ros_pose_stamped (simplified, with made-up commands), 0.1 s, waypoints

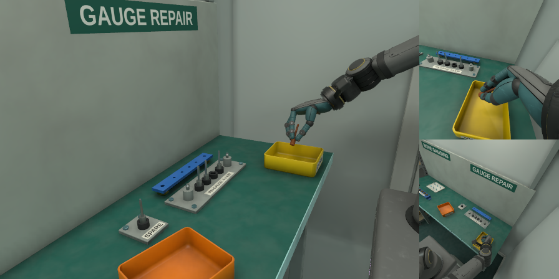R 376 -162 885, 13 56 -82, 98 -21 0, 2, tips 12 31 104, 20 42 105, 5 49 106. Base. Camera 199 552 1142, 48 -80 -35, -86 -51 -3
pose: {position: {x: 0.3764, y: -0.1616, z: 0.8846}, orientation: {x: -0.743, y: -0.598, z: -0.235, w: 0.187}}
gripper: {position: 0.0019}
thumb: {thumb_x: 0.0117, thumb_y: 0.0310, thumb_z: 0.1044}
index: {index_x: 0.0201, index_y: 0.0423, index_z: 0.1055}
middle: {middle_x: 0.0053, middle_y: 0.0486, middle_z: 0.1058}
base: {forward: 0.0000, left: 0.0000, turn_left: 0.000}

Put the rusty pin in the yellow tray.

pose: {position: {x: 0.3762, y: -0.1622, z: 0.8765}, orientation: {x: -0.744, y: -0.598, z: -0.232, w: 0.188}}
gripper: {position: 0.0000}
thumb: {thumb_x: 0.0137, thumb_y: 0.0390, thumb_z: 0.1024}
index: {index_x: 0.0191, index_y: 0.0383, index_z: 0.1045}
middle: {middle_x: 0.0049, middle_y: 0.0420, middle_z: 0.1024}
base: {forward: 0.0002, left: -0.0004, turn_left: 0.000}
